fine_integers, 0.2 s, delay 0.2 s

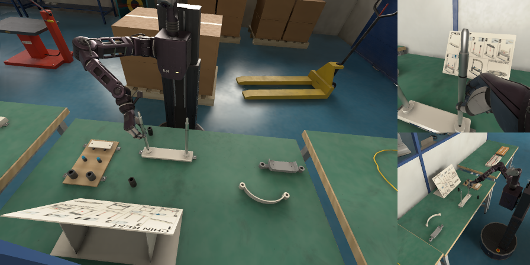R 550 -12 146, 0 60 -80, 100 1 1, 8, tips 12 32 105, 19 53 105, 3 52 104, -8 34 55, -18 33 50. Base. Camera 1042 284 741, -68 -7 -73, -16 98 6
54953,-1198,14586,-18376,-18659,-6306,777,1182,3217,10493,1862,5297,10504,315,5212,10443,-826,3363,5533,-1787,3304,5018,0,0,0

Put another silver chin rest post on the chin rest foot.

54924,-1261,14246,-18387,-18653,-6312,0,1225,4204,10183,1806,4885,10366,366,4783,10227,-830,3353,5544,-1765,3306,5028,-13,19,3
